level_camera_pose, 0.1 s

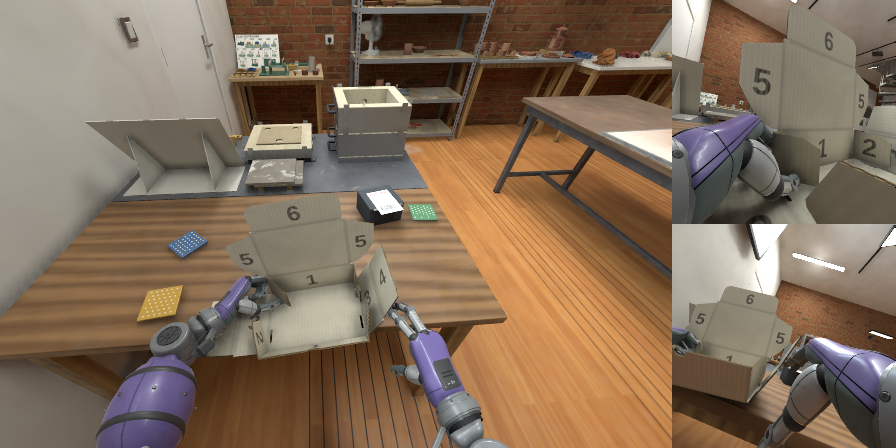R 115 508 230, -37 66 66, -2 -71 70, 96, tips 15 -13 123, 23 105 125, 6 106 125, -10 40 66. L -146 551 359, 81 52 29, 1 48 -88, 12, tips 20 -31 123, 15 -72 125, 6 -43 72, -10 -41 65. Base. Head -4 42. Camera 1312, 0 67 75, 100 0 0
R529627307463566566498429570096t500500500i500500500m500500500r500500500 L464638340581552529501548412012t500500500i500500500m500500500r500500500 B500500500 E500500

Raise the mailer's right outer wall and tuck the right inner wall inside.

R522625308469563571509428568096t500501500i501504498 L464639339580552529501547412017t494506501i500503500r500500499
